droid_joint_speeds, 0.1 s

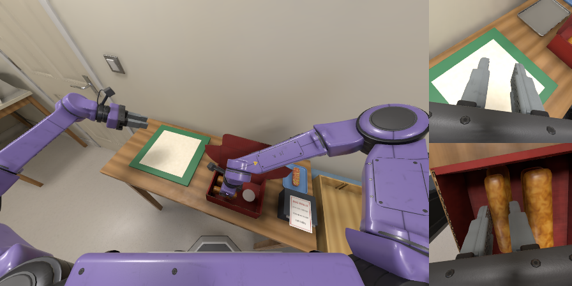R joints 110 27 52 127 68 55 12, 348 -41 57, 5 16 -98, 95 -33 0, 25. L joints 79 74 103 89 115 75 -87, 567 296 249, 28 -77 -57, -94 -34 1, 30. Torso joints 816. Base. Head 0 52. Camera 127 1 666, 62 0 -78, 0 -100 0

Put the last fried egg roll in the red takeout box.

[-0.01, -0.02, -0.01, -0.02, -0.03, 0.00, 0.03, 0.63, 0.00, -0.02, 0.00, -0.04, 0.00, 0.01, -0.01, 0.68, -0.001, 0.000, 0.000, 0.00, 0.00, 0.00]
